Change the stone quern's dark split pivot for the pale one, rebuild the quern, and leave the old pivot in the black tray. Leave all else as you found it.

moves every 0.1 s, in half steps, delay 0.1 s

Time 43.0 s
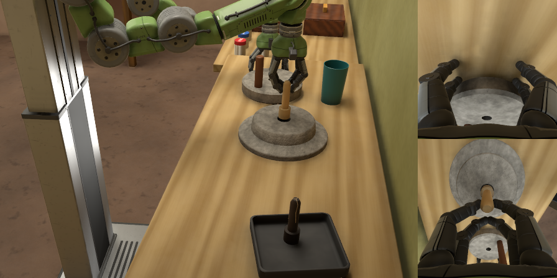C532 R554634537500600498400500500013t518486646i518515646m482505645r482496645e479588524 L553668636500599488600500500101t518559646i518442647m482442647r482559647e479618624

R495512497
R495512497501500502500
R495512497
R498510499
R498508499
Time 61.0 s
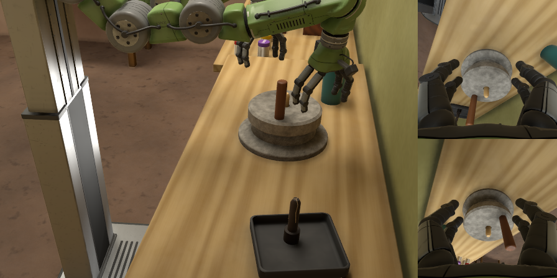C532 R569624499495599511410500457102t519441647i518559647m482558647r482442647e496574503 L538624564505599489591500542101t518559646i518442647m482442647r482558646e469591598

R496498501
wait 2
R497498503
hold
R497498503
hold
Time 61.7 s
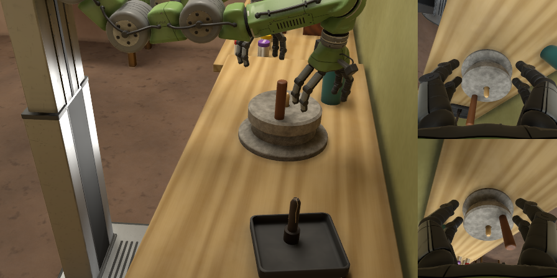C532 R569624499495599511410500457102t519441647i518559647m482558647r482442647e496574504 L538624565505599489591500542101t518559646i518442647m482441646r482559646e469591598

hold
hold
hold
hold
hold
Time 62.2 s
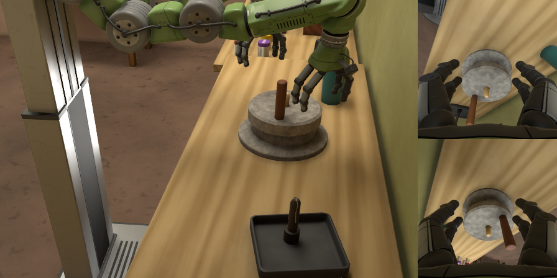C532 R569624499495599511410500457102t519441647i518559647m482558647r482442647e496574504 L538624565505599489591500542101t518559646i518442647m482441646r482559646e469591598

hold
hold
hold
hold
hold
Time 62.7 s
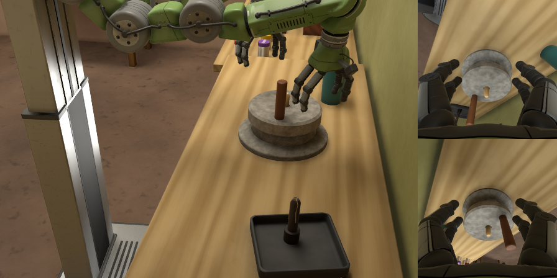C532 R569624499495599511410500457102t519441647i518559647m482558647r482442647e496574504 L538624565505599489591500542101t518559646i518442647m482441646r482559646e469591598

done
